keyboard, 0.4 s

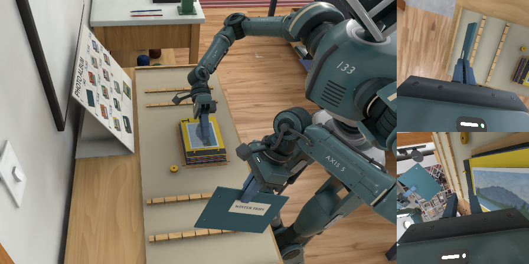R 66 795 807, 14 48 -86, -10 88 47, 26. L 142 650 465, -34 92 -19, -21 12 97, 3. Base. Camera 884, 4 70 72, 100 -5 0

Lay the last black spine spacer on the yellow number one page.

R> a7 r33 w15 k5 q8 j18 x1 L> a18 f6 w59 i7 q25 l2 x3
